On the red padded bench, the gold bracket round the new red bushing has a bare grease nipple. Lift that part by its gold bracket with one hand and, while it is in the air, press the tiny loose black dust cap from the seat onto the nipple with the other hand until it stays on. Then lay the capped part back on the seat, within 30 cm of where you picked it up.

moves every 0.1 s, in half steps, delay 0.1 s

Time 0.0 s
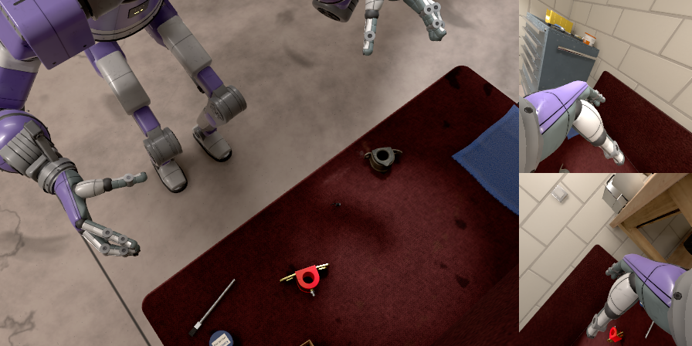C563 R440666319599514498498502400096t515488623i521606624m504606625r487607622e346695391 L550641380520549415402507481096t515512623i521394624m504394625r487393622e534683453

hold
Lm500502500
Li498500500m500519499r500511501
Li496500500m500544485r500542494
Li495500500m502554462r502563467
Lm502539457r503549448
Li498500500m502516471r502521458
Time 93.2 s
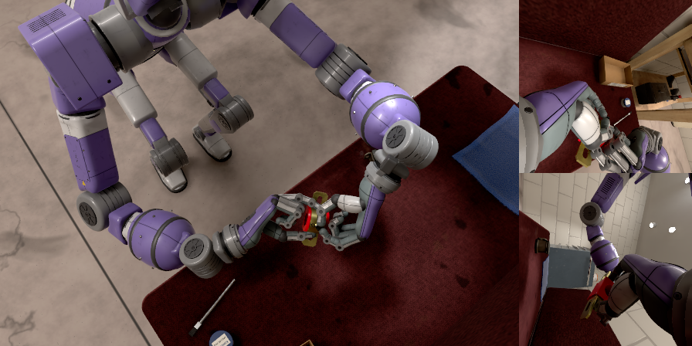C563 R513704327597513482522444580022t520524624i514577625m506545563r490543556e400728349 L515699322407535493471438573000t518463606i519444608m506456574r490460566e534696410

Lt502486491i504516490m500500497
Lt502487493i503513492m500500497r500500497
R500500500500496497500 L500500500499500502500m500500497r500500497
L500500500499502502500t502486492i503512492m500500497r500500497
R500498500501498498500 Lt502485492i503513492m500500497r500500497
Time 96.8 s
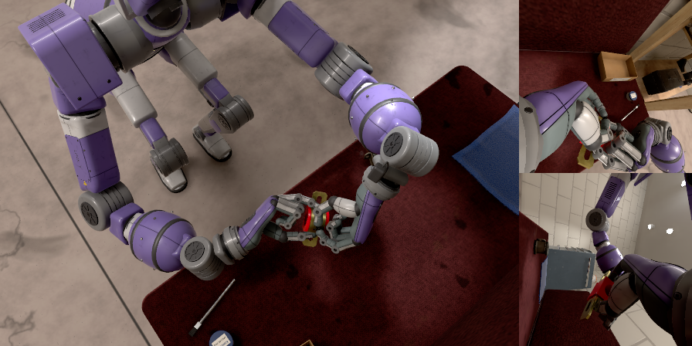C563 R513704327598511484520444580022t520524624i514577625m506545563r490543556e401728349 L514699322412547506472439574000t518465606i519445608m507456574r490460566e533689405

Lt502484491i502512491
Lt502486493m500500497r500500497
L500502503t502486493i503513492m500500497r500500497
L501504506i502514492m500500497r500500497
L501506508m500500497r500500497
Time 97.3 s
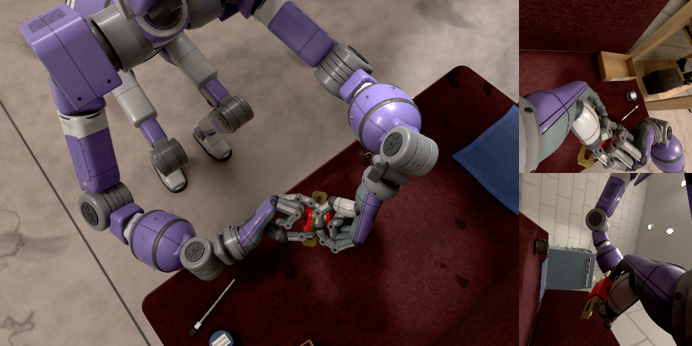C563 R513704327598511484520444580022t520524624i514577625m506545563r490543556e401728349 L514700322412548506472439574000t518461605i519445607m507456569r490460561e533690405

L501506508i503514491m500500497r500499497
L501506508
L500508510m500500497r500499498
L500508510
L500508510
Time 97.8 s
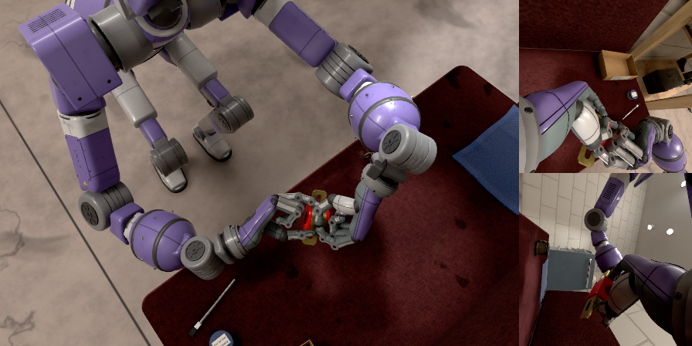C563 R513705328598512484520444581022t521524624i515577625m506545563r490543556e401728349 L514701324412548506472439574000t518461605i519445607m507456564r490459557e534691407

L502510511m500499498r500499499
L501512513
L501512513
R498492489 L501512513
Rt496527491
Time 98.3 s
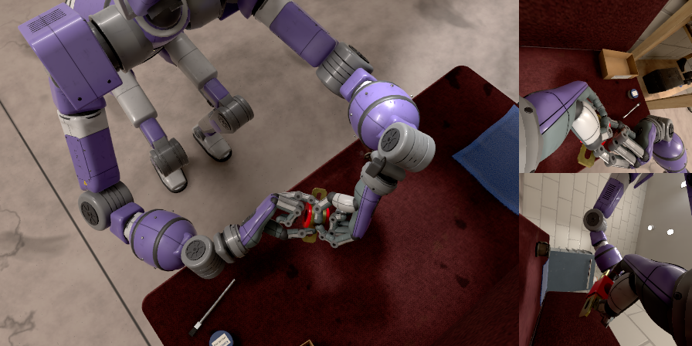C563 R513705329598512485519444581021t523526624i516579626m506545563r490543556e401728350 L514701325412547506472439574000t518461605i519445607m507455563r490458556e534693408

hold
hold
L499506504
L499504502
L501500498
L502498497
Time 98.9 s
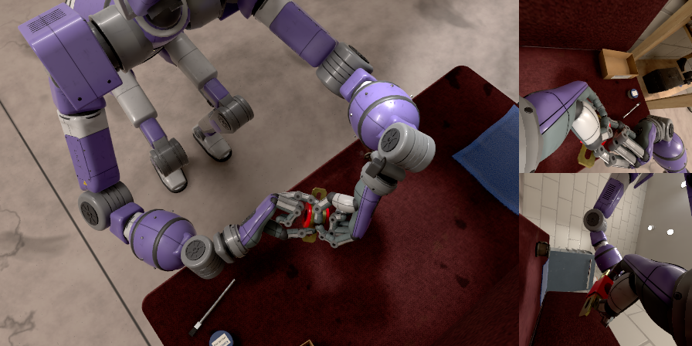C563 R513705328598512485519444581021t522526624i516579626m506545563r490543556e401728349 L514701324412547506472439574000t518461605i519445607m507455563r490458556e534692407

L501498496
L499498494
L500496493
L502496494
hold
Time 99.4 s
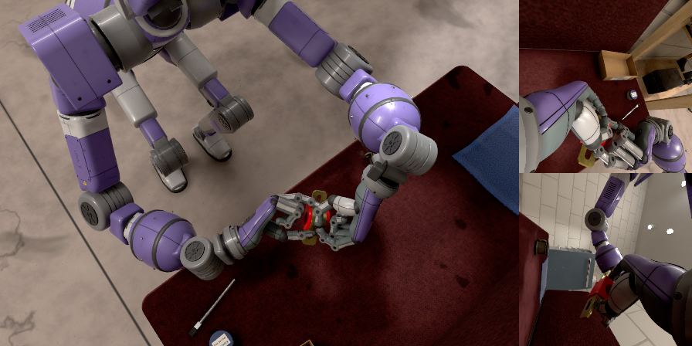C563 R513704327598511484520444580022t520525624i514578625m506545563r490543556e401728349 L514700322412547507472439574000t518461605i519445607m507455563r490458556e533690405

hold
hold
L498498499
L500496497
L501496496
Rt501528490 L501496496
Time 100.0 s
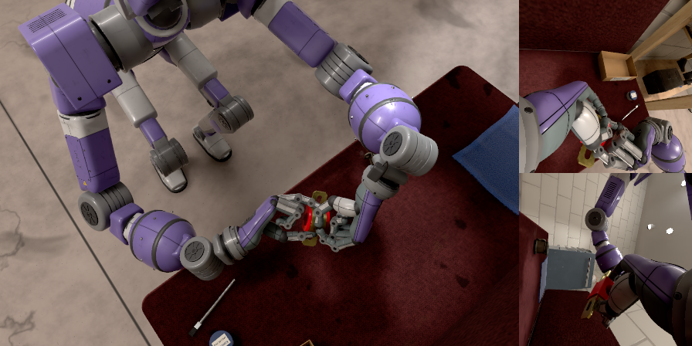C563 R513704327598511483520444580022t519524624i514578625m506545563r490543556e401728349 L514699322412547507472438574000t518461605i519446607m507455563r490458556e533690405

hold
hold
hold
Lt501493497i502508496
Lt500500499i500501500
Lt500501500i499499500
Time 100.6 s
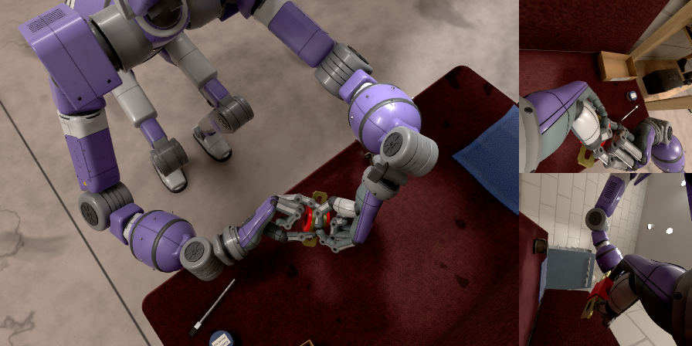C563 R513704327598511483520444580022t520524624i514577625m506545563r490543556e401728349 L514699322412547506472438574000t518462606i520445608m507455563r490458556e533689405

Lt500501499i499498499
Lt501501499i500498499
Lt501502500i500498500
Lt500508502i499492500m500501504r500501504
Lt500507502m500502507r500502506
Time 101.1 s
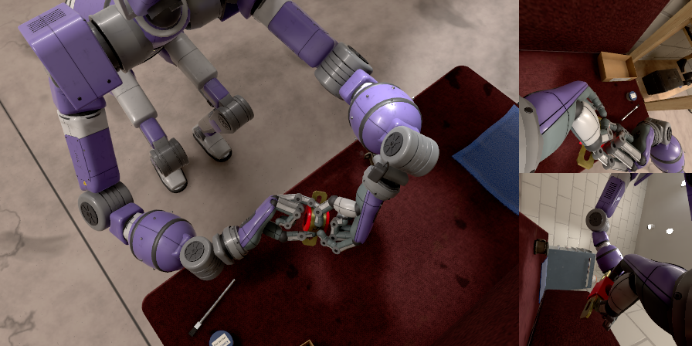C563 R513704327598511484520444580022t520524624i514577625m506545563r490543556e401728349 L514699322412547506472439574002t518465605i519442608m507455563r490458556e533689405

Lt499504500i499495500m500502507r500502506
Lm499500506r500501505
L501496498t499504499i499496500m499500505
L506490495t500504500r500500502
L514480488
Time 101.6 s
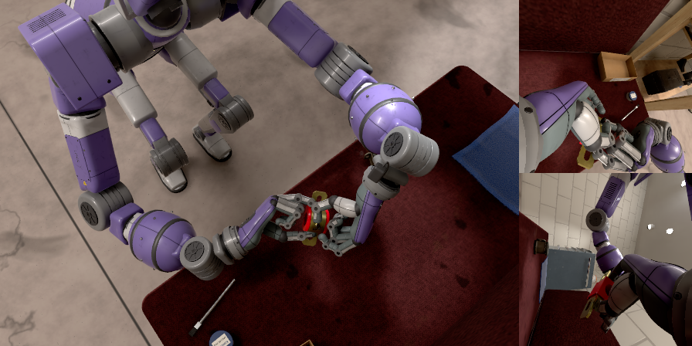C563 R513704327598511483520444580022t520524624i514577625m506545563r490543556e401728349 L515698321412547507472439574013t517473606i517433608m506457573r490460565e533688404

L523470482i500499500r500500501
R500502497500500503500 L526470481500502497500
R499506494503502510500 L524478483496502492500
R498510489506502519500 L524490490493502485500
R497514483509504526500 L523504499491502481500
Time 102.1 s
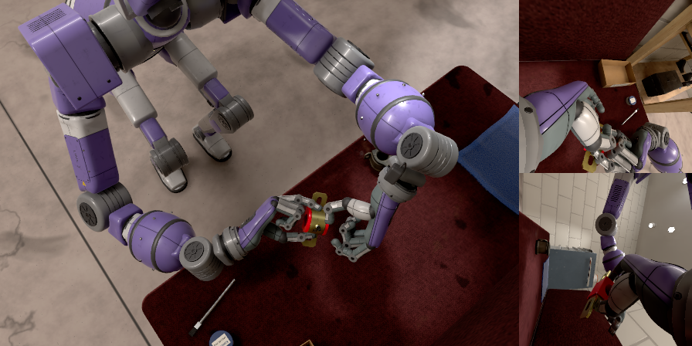C563 R513706326597516483523444579022t520524624i514577625m506545563r490543556e399726347 L521692317414551507471441575015t517474606i517432608m506457574r490460566e532679399

R498518479510504531500 L522512503489502477500
R498520479510504534500 L521518505489502475500
R497520476510506534500 L521518505489502475500
R496522478510506534500 L520520507489502475500
R495520479510506534500 L520518507489502475500
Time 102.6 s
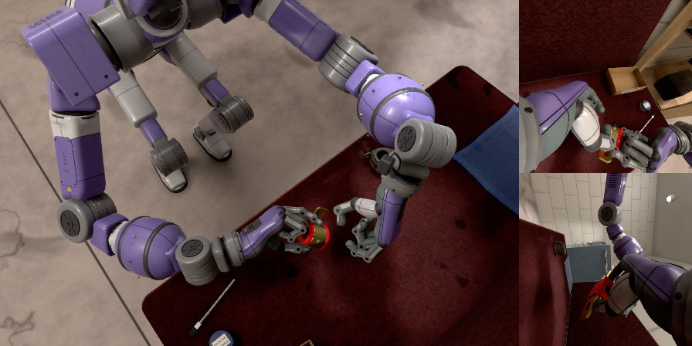C563 R512712321587545482543447573022t521524624i514577625m506545563r490543556e395716336 L527697318427568503462456581015t517474606i517432608m506457574r490460566e535682404

R497520480511506537500 L521518508489504475500
R497520480511508537500 L520518507489504475500
R497520483510508534500 L521518505489502475500
R496518485510510534500 L520516507489502475500
R496518485510510534500 L520516507489504477500
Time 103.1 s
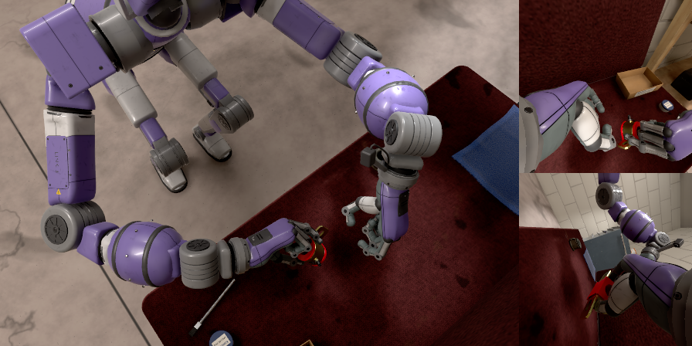C563 R511719316567572482563457565022t520524624i514577625m506545563r490543556e396704327 L533702319445584496456475586015t517474606i517432608m506457574r490460566e539687410

R497520483510510534500 L518518506489504477500
R498520486510510534500 L519518504489504475500e513510526
R496520488510510534500 L521516505489502475500
R497518490508512533500 L520516507489502477500
R497520490508512533500 L518516506489504477500
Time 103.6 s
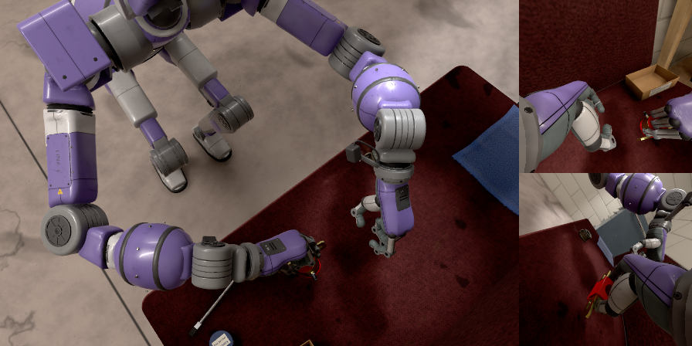C563 R509725312539591485580475555022t520524624i514577625m506545563r490543556e403696323 L539707321465593489455494589015t517474606i517432608m506457574r490460566e542690417

R495518489507512535500t501529490i504470492 L518516506490504476500
R497520490507510532500 L517516504491502479500
R497524490506510526500 L515514503491502481500
R497532493505508521500 L512510504493502485500
R498534496504506512500 L508506503495502489500
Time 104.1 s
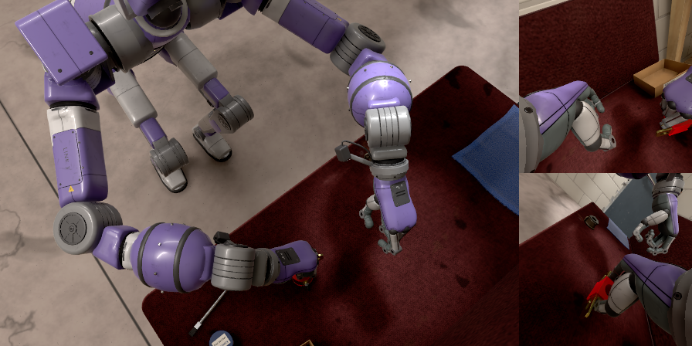C563 R507732309511599488589495545022t521524624i513577625m506545563r490543556e412692322 L544711321483597481458510590015t517474606i517431608m506457574r490460566e543694423

R500534497503502507500
R500528500500500503500 L502502501
R502522501
R500514500
R500508500
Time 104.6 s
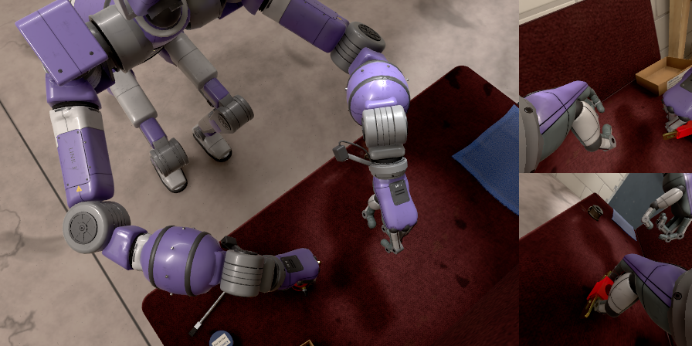C563 R507739309506599490590499544022t521524624i513577625m506545563r490543556e413694324 L545712322486597480459513590015t517474606i517432608m506457574r490460566e543694424

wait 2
R500504500t500515496i503484498
Rt501500500i500499500
Rt500499500i500501500
Rt500499500i500501500
Rt500499500i500502500
Rt500498500i500502500
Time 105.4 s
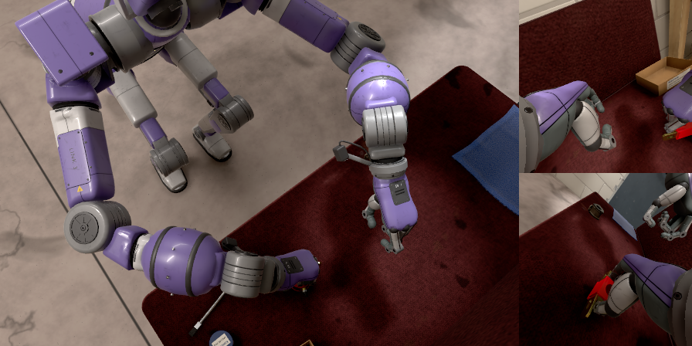C563 R507740309506599490590499544026t521522624i513580625m506545563r490543556e413694324 L545712322486597480459513590015t517474606i517432608m506457574r490460566e543694424

Rt497492500i501504500m500499504r500498504
Rt496493500i502503500m500498507r500499505
Rt495495500m500499507r500499505
Ri502501500m500500506r500499505
R499494502t498494500i502507500m500501504r500499505
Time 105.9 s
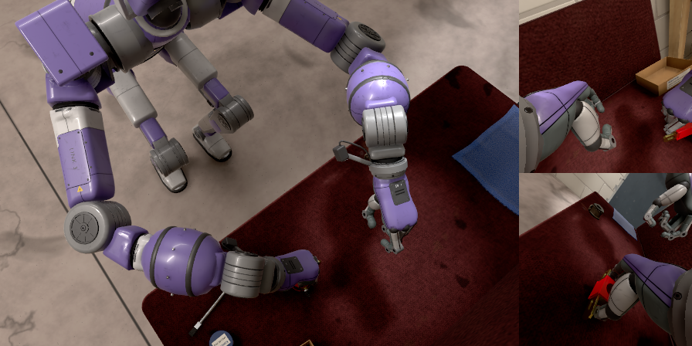C563 R507740309506599490590499544034t516515624i515583625m506543571r490541562e413695324 L545712322486597480459513590015t517474606i517432608m506457574r490460566e543694424

R499486502t499495500i501508500m500501503
R496472502m500500502r500499502
R491456506498500499500i499500500
R485440511496500495500i499496500
R478432514496500492500i499494500
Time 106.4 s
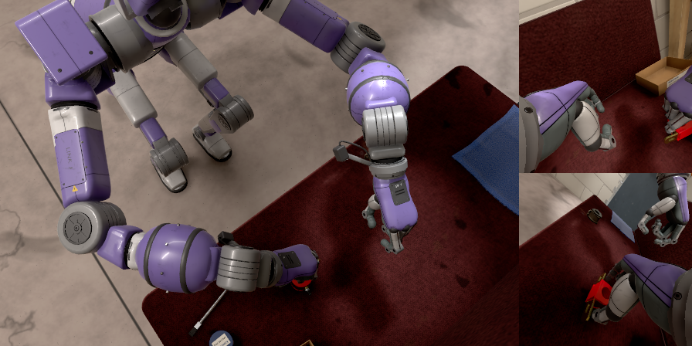C563 R505731310508599488590498544042t515509624i515589626m506543574r490540566e410691322 L545712322486597480459513590015t517474606i517432608m506457574r490460566e543694424

R468430517497500490500t500491500i500504500
R462430519496498488500t500488500i500509500
R462432519495498487500
R466444517495498489500
R474460513496500492500
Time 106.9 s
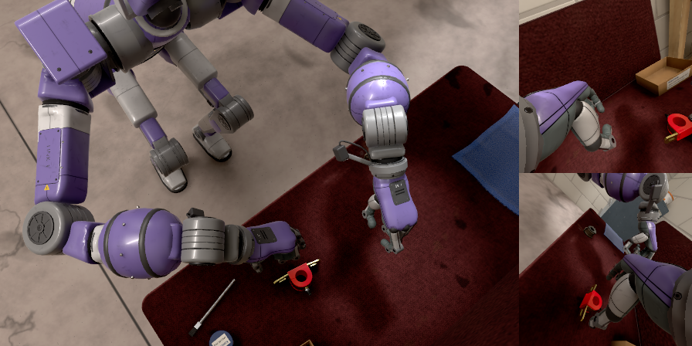C563 R496713315519597484589491545056t515498624i515595626m506543574r490540566e396687320 L545712322486597480459513590015t517474606i517432608m506457574r490460566e543694424

R483474507
R490486503500500497500
hold
R499500502
hold
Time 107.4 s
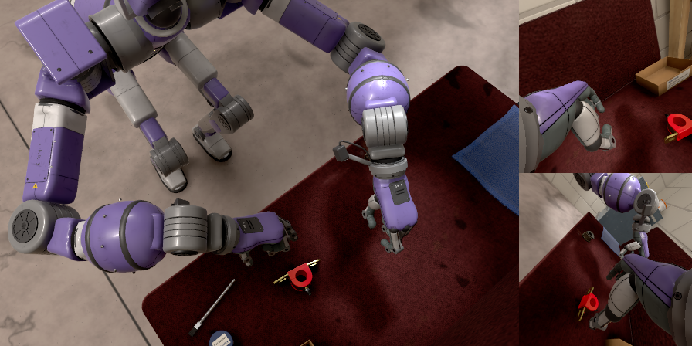C563 R493709316521596482589489545057t515498624i515595626m506543574r490540566e393686320 L545712322486597480459513590015t517474606i517432608m506457574r490460566e543694424

hold
hold
hold
hold
hold
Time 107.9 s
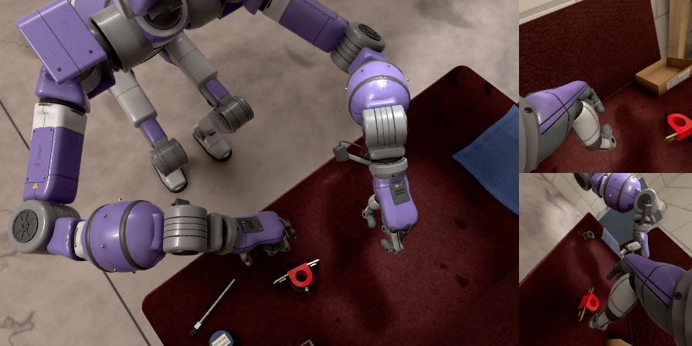C563 R493710316521596483589489545057t515498624i515595626m506543574r490540566e393686320 L545712322486597480459513590015t517474606i517431608m506457574r490460566e543694424

hold
hold
hold
hold
hold
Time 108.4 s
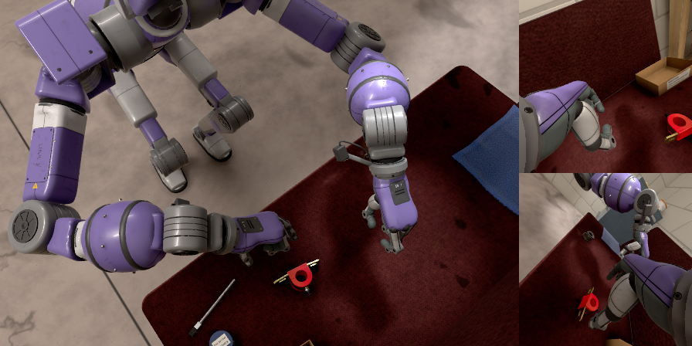C563 R493710316521596483589489545057t515498624i515595626m506543574r490540566e393686320 L545712322486597480459513590015t517474606i517432608m506457574r490460566e543694424

done
